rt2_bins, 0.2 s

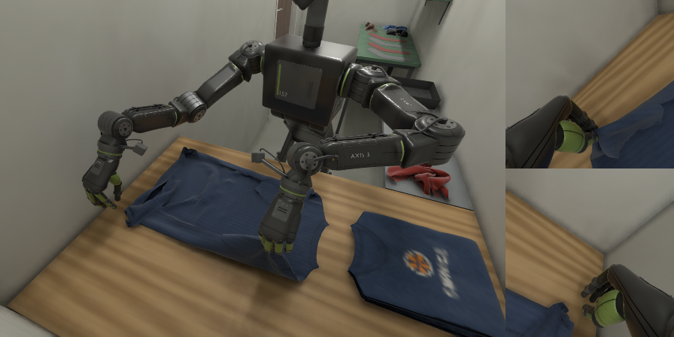R 714 -263 116, -1 0 -100, 100 7 -1, 8, tips 12 36 124, 24 58 128, 2 60 128, -13 59 123, -29 61 111. L 596 190 148, 0 0 -100, -100 -7 0, 0, tips 16 -40 125, 22 -53 126, 6 -49 126, -12 -47 121, -28 -49 109. Base. Camera 877 311 675, -62 -39 -69, -54 84 2

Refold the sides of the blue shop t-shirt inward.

0 116 124 123 128 128 128 93 129 117 127 127 138 127 129 140 126 129 137 127 129 137 127 128 128 128 128 128 128 255 128 128 128 128 128 128 128 128 128 128 128 128 128 128 128 128 128 128
